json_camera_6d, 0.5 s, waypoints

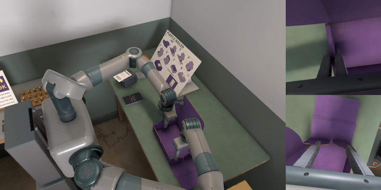R 210 311 1120, 1 67 74, -92 29 -25, 76. L 131 181 1305, 0 68 74, 36 69 -63, 9. Base. Camera 1118, -1 -68 -74
{"right": {"position": [0.210, 0.311, 1.120], "rotation": [0.385, 0.681, -0.623, -0.923, 0.290, -0.254], "gripper": 0.076}, "left": {"position": [0.131, 0.181, 1.305], "rotation": [0.933, -0.265, 0.243, 0.360, 0.687, -0.632], "gripper": 0.009}, "base": [0.000, 0.000, 0.000]}

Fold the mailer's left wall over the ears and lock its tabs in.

{"right": {"position": [0.210, 0.316, 1.125], "rotation": [0.386, 0.679, -0.625, -0.922, 0.290, -0.255], "gripper": 0.076}, "left": {"position": [0.132, 0.197, 1.323], "rotation": [0.933, -0.265, 0.245, 0.361, 0.687, -0.630], "gripper": 0.008}, "base": [0.000, 0.000, -0.001]}
